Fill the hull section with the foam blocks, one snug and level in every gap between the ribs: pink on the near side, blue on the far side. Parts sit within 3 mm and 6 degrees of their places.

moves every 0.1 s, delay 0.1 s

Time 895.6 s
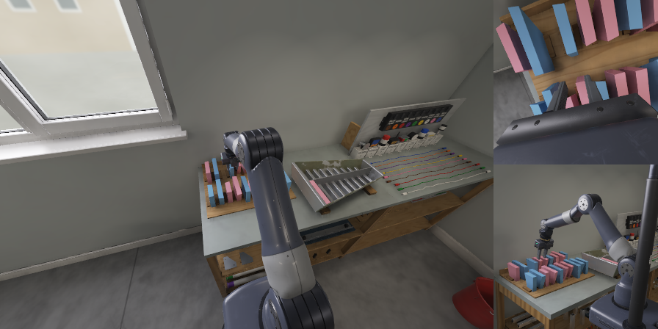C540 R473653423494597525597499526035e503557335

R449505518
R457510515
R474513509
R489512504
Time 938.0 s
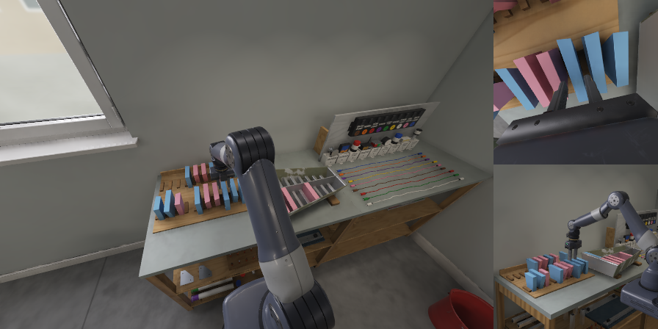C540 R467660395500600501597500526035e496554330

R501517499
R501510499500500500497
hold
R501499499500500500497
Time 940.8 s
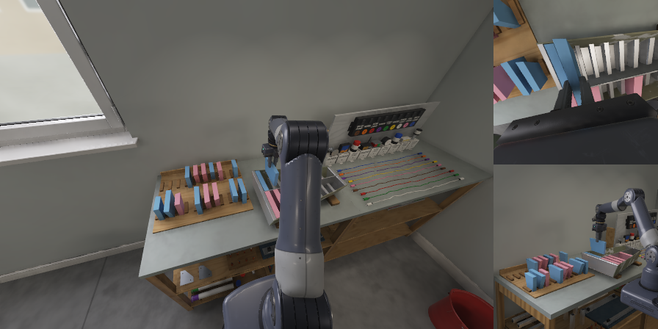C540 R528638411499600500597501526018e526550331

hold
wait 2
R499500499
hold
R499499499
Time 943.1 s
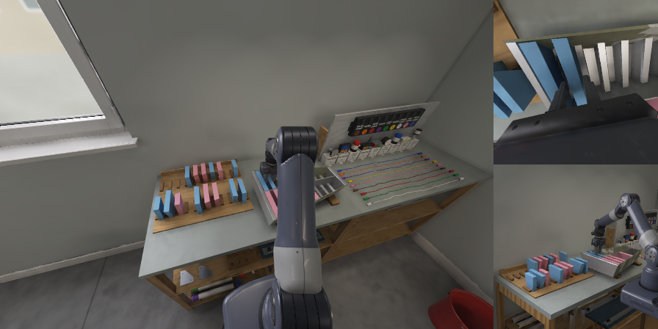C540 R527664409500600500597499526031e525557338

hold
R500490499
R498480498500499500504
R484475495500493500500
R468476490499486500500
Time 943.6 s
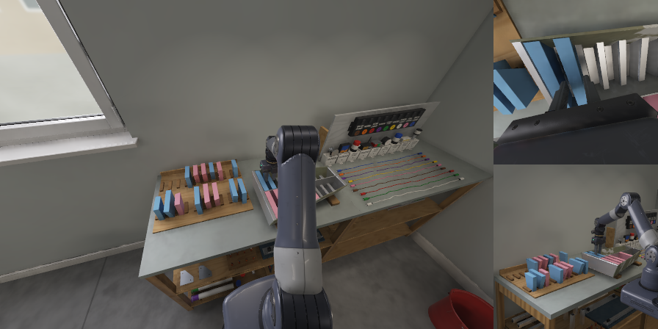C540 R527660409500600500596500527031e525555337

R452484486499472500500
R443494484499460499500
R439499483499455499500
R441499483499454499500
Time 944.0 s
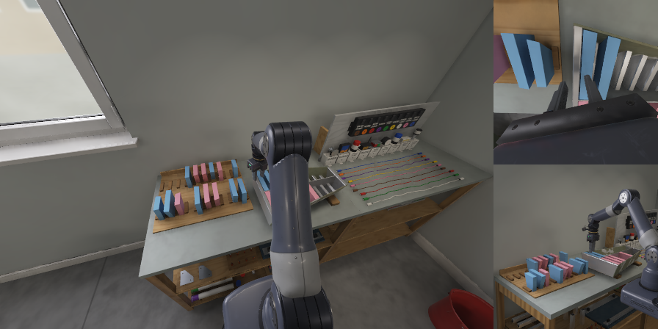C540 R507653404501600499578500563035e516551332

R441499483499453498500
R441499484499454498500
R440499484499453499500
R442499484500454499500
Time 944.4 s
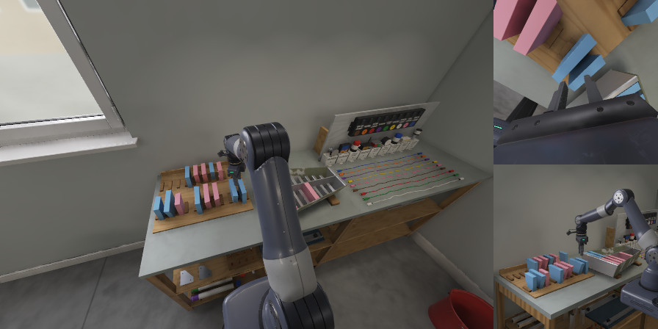C540 R481653397505600499518500598035e503551329

R441499484501453498500
R439500484501452498500
R441499484501454499500
R440499484501453499500
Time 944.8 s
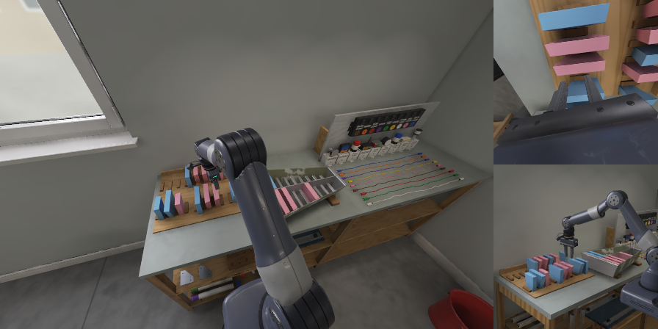C540 R454653391507600504450500586035e490553325

R440499485501454499500
R439499485502453500500
R440499484502453501500
R441500484502455500500
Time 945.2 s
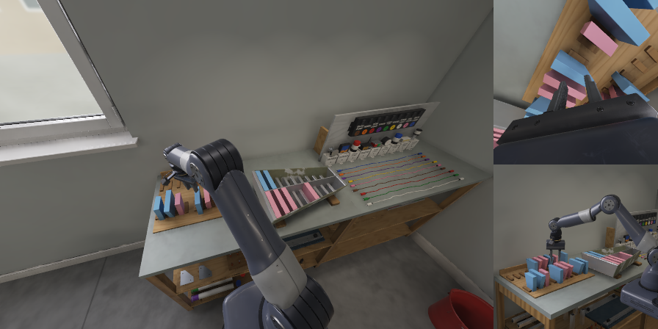C540 R427653384504599510405501532035e477559322

R445504485501463500500
R454509488501475501500
R472512493501487501500
R487513496
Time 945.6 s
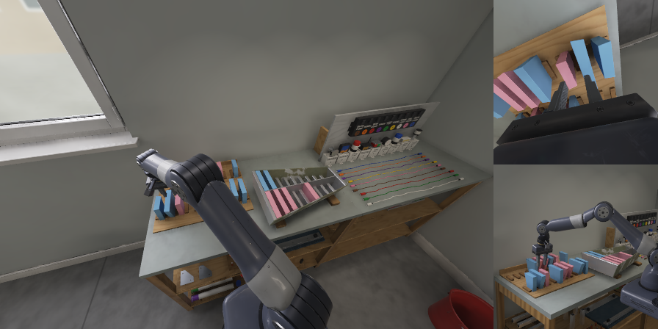C540 R403655378498599512403501478035e466568320

R497507498500499501500
R500501499
hold
hold
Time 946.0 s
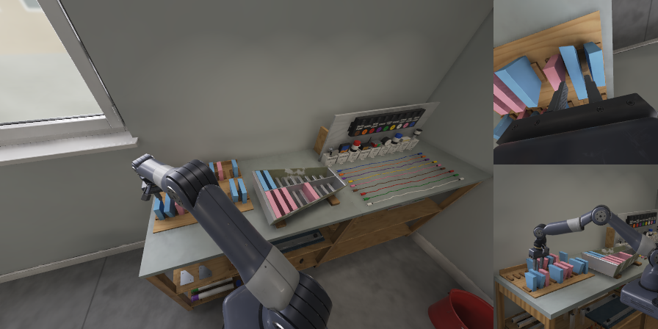C540 R399659377497599512404501473035e463571320

hold
R502499500
R503499500
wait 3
R500508499
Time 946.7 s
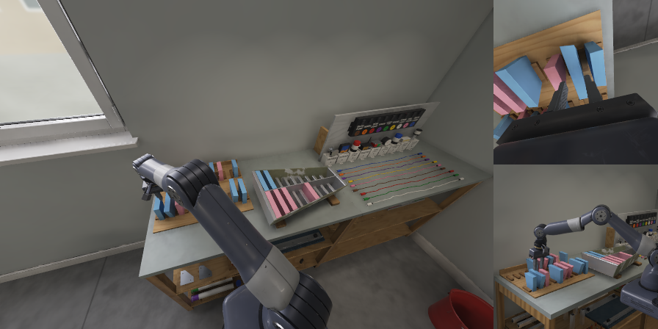C540 R400659377497599512404500473035e463571320

R499517499500501500497
R499521499
R500517500500500500497
R502510500
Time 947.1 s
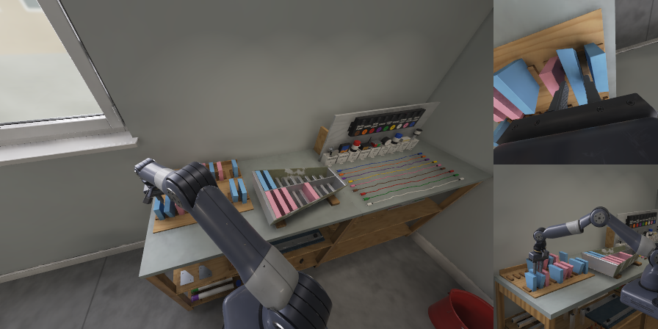C540 R399665377497599512403501474032e462574321

R502503500500500501497
R501499499
R501498499500500500497
R501497499
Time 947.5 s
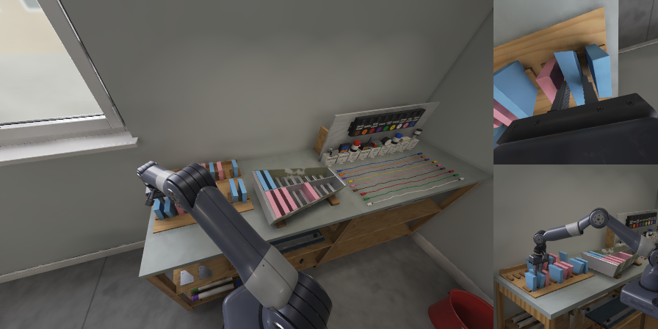C540 R399668378497599512404500474026e461575321

R501495499500500500497
R501488499
R501479499500500500497
R501464499
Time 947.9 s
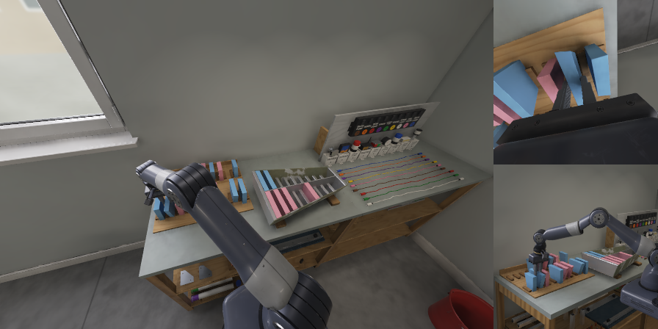C540 R399666377497599512404500474022e462574321

R503451500500500500497
R507442501
R514443503500502500500
R533455508500512500497
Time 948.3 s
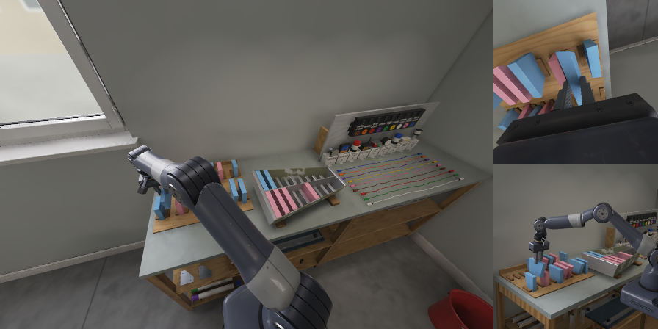C540 R400647378497599512404500474019e466567318

R551474513500523500500
R562488517500534500500
R565496518500542500500
R564500517500545500500
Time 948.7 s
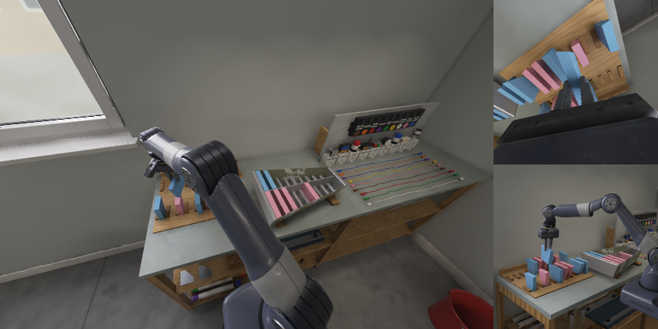C540 R416633382500599513400500498018e478555317

R566500517500546499500
R565499517500546499500
R565499517500546500500
R564500516500545500500
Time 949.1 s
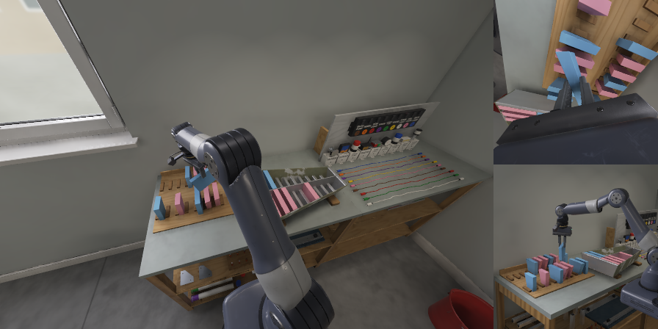C540 R447633391509599509427500569018e489549319

R565499516500546500500
R563499516500545500500
R563499516500546500500
R563500516499546500500
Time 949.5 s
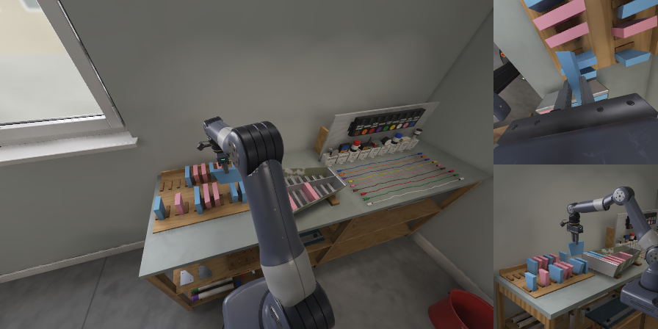C540 R475633398512599502488500599018e501547323

R563499516500545500500
R561499516500545499500
R562499516500546499500
R562500517500545500500
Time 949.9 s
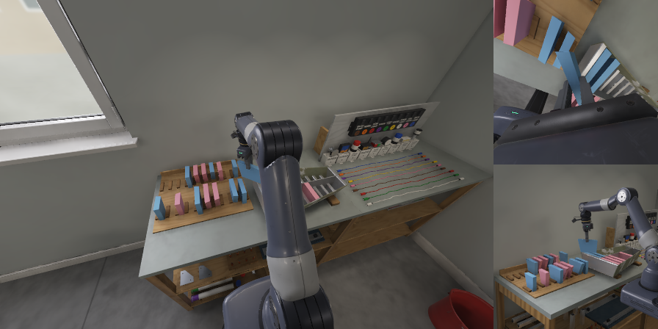C540 R502633405510599493555500584018e512549330

R561500516500543500500
R556503515500534500500
R545506512500521499500
R531510508500512499500
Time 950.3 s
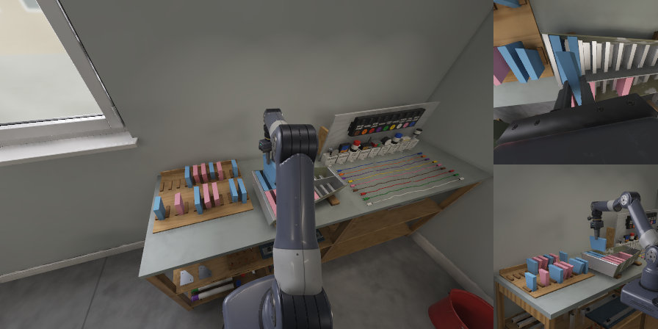C540 R528634412504599488593501537018e525555337

R516512504
R505507501
hold
R500499499501500500500
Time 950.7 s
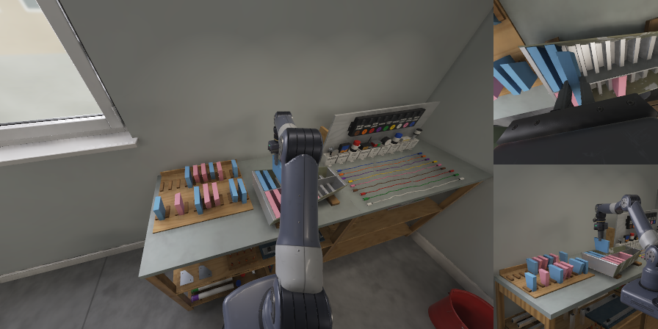C540 R537638415503599488596500526018e529559340

hold
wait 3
R500499498
R499499498
hold
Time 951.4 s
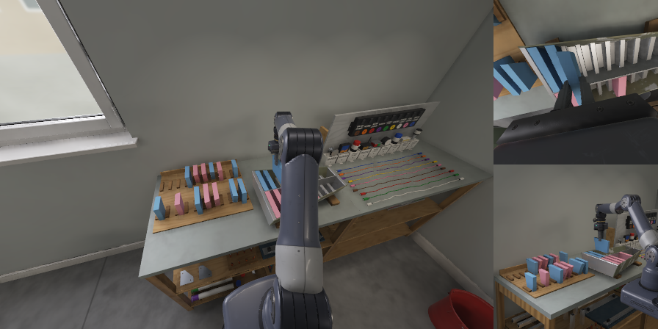C540 R537638415503599488597500526018e529559340

hold
hold
R500507499
R500515498
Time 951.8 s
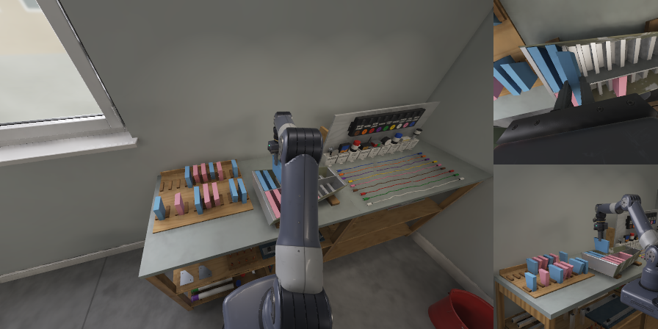C540 R537639415503599488596500526018e529558340

R501525498499500500500
R501530498
R501534497
R501532497
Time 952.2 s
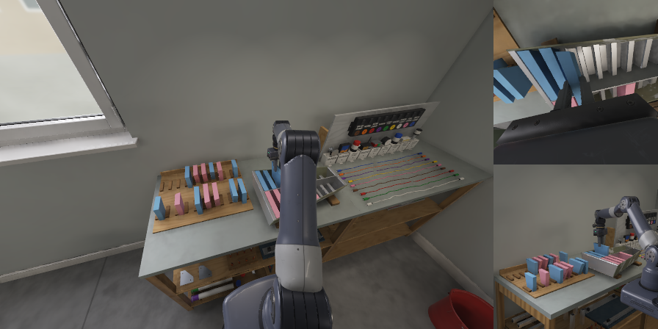C540 R537651414503599487596500526018e529562342

R501528496
R501523496
R501515497
R501509498500500500513
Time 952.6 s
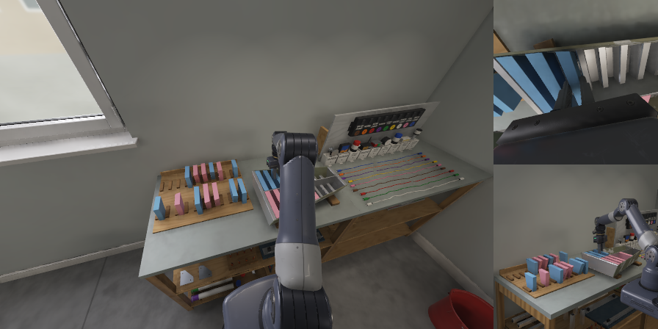C540 R537662413503599487596500526018e529565345

hold
hold
hold
hold
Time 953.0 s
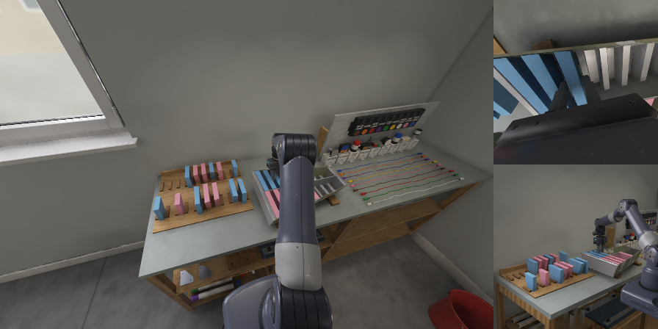C540 R537664413503599487596500526031e529566345

hold
R500491499
R498482499501500500504
R489475496
R476473493
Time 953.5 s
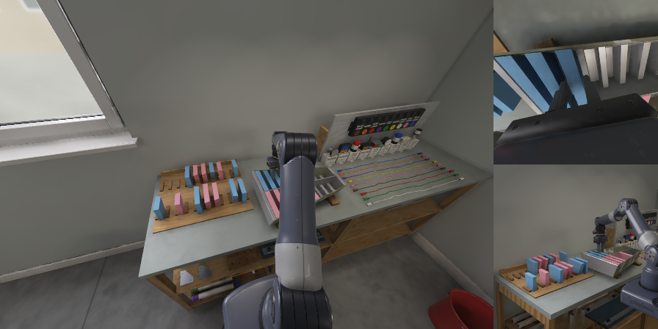C540 R537661413503599488596500526034e529564344

R459481490501500500500
R446491487502500500500
R441497486502500501500
R441499486503500501500
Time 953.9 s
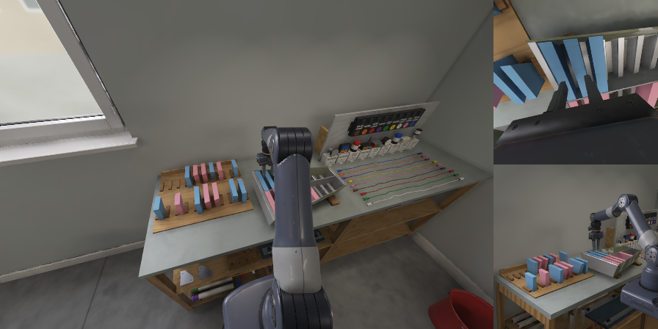C540 R520653409503599490596499526035e521557339

R441500486503500501500
R441499485502500501500
R442499486502500501500
R442499486503500501500
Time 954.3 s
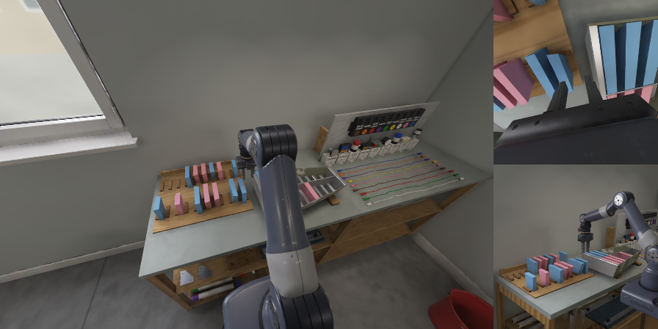C540 R497653404503600493596499526035e509554334

R441499486503500502500
R441499486502500502500
R443500486502500501500
R444501486503499501500
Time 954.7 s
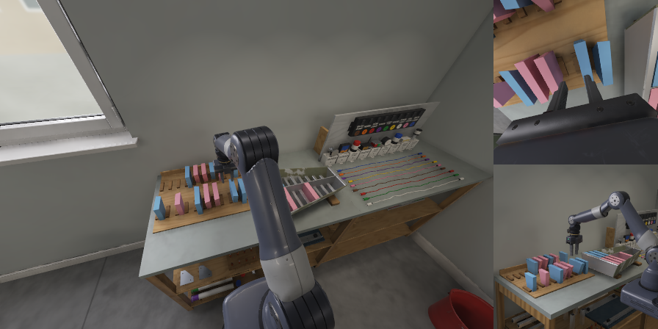C540 R468653398501600497597500526035e498554331

R449505488
R460510490501500501500
R475513494
R490512497
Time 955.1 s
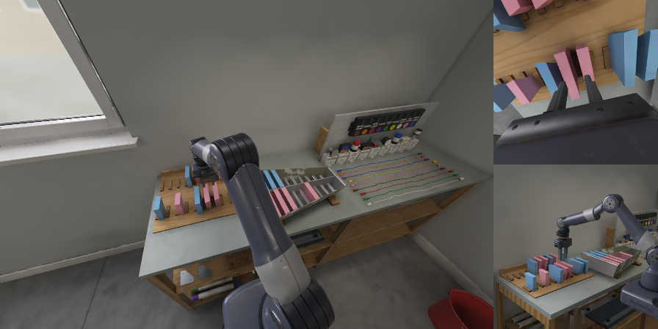C540 R446655393501600500596499527035e487558329

R498507499
hold
hold
hold
hold
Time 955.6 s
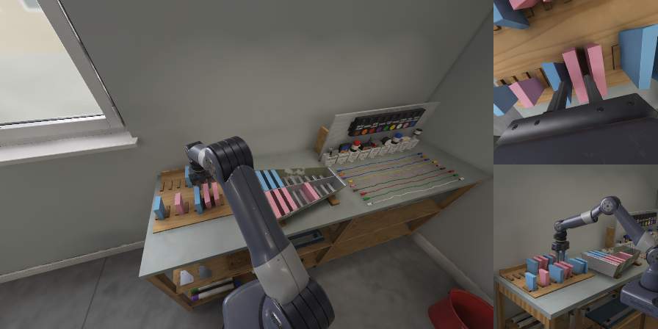C540 R443659393500600500596500527035e485561330

R502499499
R503499499
hold
hold
hold
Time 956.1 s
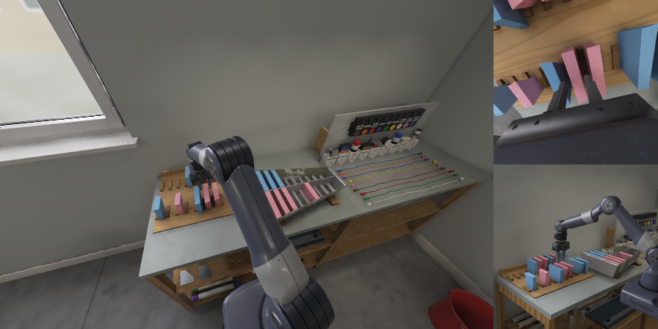C540 R443659393500600500596500527035e485560330

R500508500
R500517500501500500497
R500521499
R501517499
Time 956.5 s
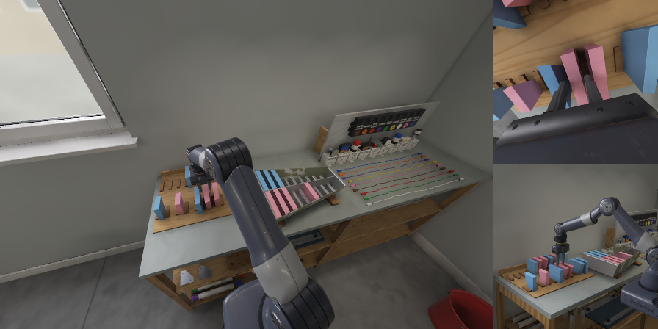C540 R443664393500600501596499527035e484562331

R501510499
hold
hold
R502499499500500500497
